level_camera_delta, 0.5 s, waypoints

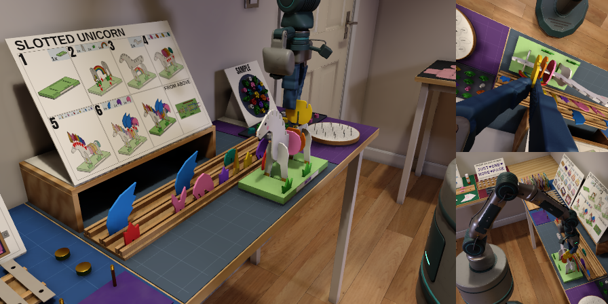R 155 286 918, -1 100 -2, -53 -2 -85, 3. Base. Camera 471, 0 41 91, 100 0 0

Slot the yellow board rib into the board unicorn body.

R500508500500510499497 B500500500
